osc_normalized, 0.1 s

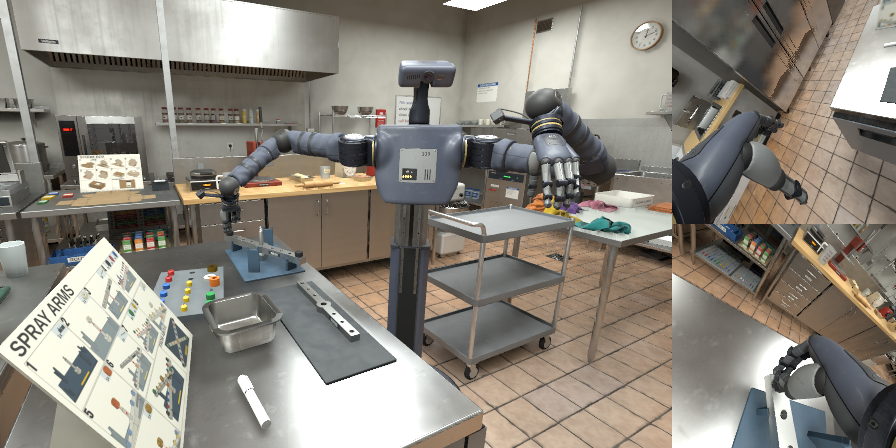R 77 -727 985, -1 0 -100, -90 -44 1, 0, tips 26 51 118, 23 58 125, 6 60 126, -10 43 56, -22 41 51. L 561 235 1247, 0 0 -100, -100 0 0, 96, tips 15 12 123, 21 -106 124, 4 -106 125, -13 -107 122, -28 -104 102. Base. Camera 1398 -80 1392, -95 -15 -26, -16 99 1

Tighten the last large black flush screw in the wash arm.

[0.000, -0.003, -0.002, 0.000, 0.000, 0.000, 1.00, -0.007, -0.031, 0.007, 0.002, 0.012, 0.005, 0.001, 0.019, 0.007, 0.000, 0.000, 0.000, 0.000, 0.000, 0.000, 0.000, 0.000, 0.000, 0.000, 0.000, 0.000, -1.00, 0.000, 0.000, 0.000, 0.000, 0.000, 0.000, 0.000, 0.000, 0.000, 0.000, 0.000, 0.000, 0.000, 0.000, 0.000, 0.000, 0.000, 0.001]
